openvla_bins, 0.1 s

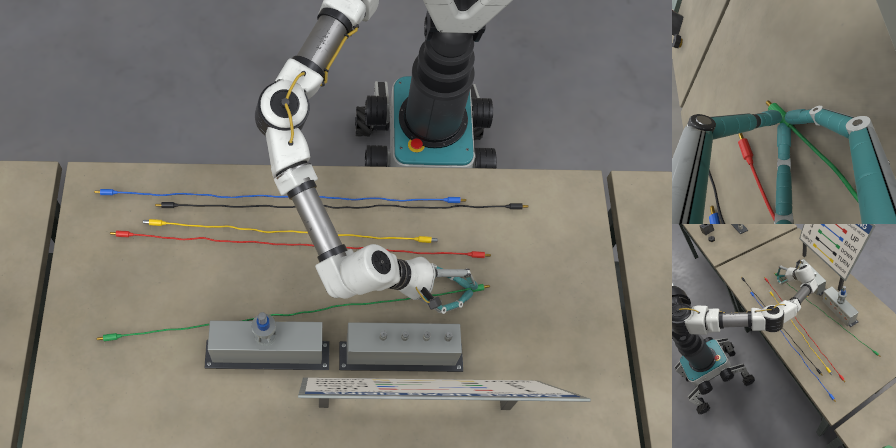R 278 134 1815, 75 17 64, -64 41 65, 4, tips 0 -10 199, 8 4 198, -6 4 198. Base. Camera 1703, 2 -43 -90

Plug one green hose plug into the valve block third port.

127 126 123 128 128 128 0 128 129 128 127 127 127 129 127 127 128 128 128
